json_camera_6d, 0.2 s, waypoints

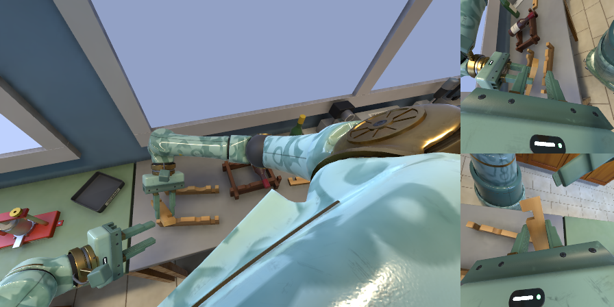R -199 180 552, -1 99 10, -82 5 -56, 32. L -206 204 462, 60 -9 80, -3 99 14, 35. Base. Head -45 52. Camera 688, 0 -61 -79
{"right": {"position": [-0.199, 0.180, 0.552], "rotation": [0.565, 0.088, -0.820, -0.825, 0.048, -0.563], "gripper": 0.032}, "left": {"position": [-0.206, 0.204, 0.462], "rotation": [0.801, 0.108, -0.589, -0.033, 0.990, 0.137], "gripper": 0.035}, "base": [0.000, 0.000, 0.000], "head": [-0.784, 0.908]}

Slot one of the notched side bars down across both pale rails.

{"right": {"position": [-0.199, 0.180, 0.552], "rotation": [0.566, 0.088, -0.819, -0.824, 0.049, -0.564], "gripper": 0.000}, "left": {"position": [-0.207, 0.205, 0.462], "rotation": [0.801, 0.107, -0.589, -0.033, 0.990, 0.136], "gripper": 0.035}, "base": [0.000, 0.000, 0.001], "head": [-0.783, 0.908]}
